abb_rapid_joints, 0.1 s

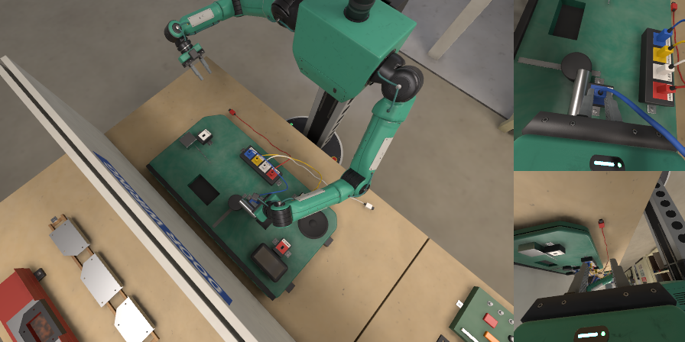R joints -18 59 25 105 -68 97 99, 389 -455 207, -2 75 -67, -100 -1 2, 42. L joints 33 19 -22 86 -118 94 120, 631 130 112, 1 -59 -81, -100 -2 0, 21. Torso joints 719. Base. Camera 788 293 1145, -23 -24 -94, -71 71 0
T_ROB_R: MoveAbsJ [-18.5,59.5,25.2,105.5,-68.4,97.3,99.1], vmax, fine, tool0;
T_ROB_R: g_MoveTo 41.7;
T_ROB_L: MoveAbsJ [33.1,18.6,-22.2,86.0,-117.8,94.3,119.5], vmax, fine, tool0;
T_ROB_L: g_MoveTo 20.8;
Set_torso [718.6];
Set_base [0.0,0.0,0.0];

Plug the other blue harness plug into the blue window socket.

T_ROB_R: MoveAbsJ [-18.3,59.5,24.9,105.4,-68.4,97.3,99.0], vmax, fine, tool0;
T_ROB_L: MoveAbsJ [32.6,17.9,-21.7,85.4,-118.9,94.4,118.8], vmax, fine, tool0;
T_ROB_L: g_MoveTo 0.0;
Set_base [0.1,-0.1,0.0];
